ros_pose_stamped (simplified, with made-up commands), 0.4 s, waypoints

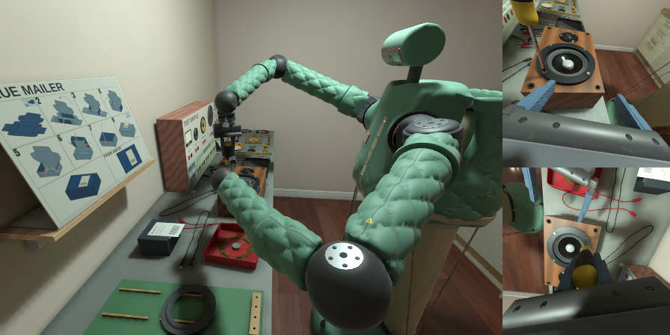R 724 25 1101, 0 -1 -100, 92 40 -1, 29. L 640 103 984, -18 -83 -53, -98 22 0, 110. Base. Camera 495 952 1443, 13 -91 -40, -99 -14 1
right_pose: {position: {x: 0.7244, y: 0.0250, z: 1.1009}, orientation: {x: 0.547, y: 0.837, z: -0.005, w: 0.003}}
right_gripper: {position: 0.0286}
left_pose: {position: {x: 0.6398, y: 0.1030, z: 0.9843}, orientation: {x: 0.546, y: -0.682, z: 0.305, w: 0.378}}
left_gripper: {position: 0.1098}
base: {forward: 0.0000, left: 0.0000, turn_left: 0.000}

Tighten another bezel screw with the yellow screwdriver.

right_pose: {position: {x: 0.7248, y: 0.0242, z: 1.1075}, orientation: {x: 0.463, y: 0.886, z: -0.004, w: 0.001}}
right_gripper: {position: 0.0190}
left_pose: {position: {x: 0.6399, y: 0.1027, z: 0.9842}, orientation: {x: 0.546, y: -0.682, z: 0.305, w: 0.379}}
left_gripper: {position: 0.1100}
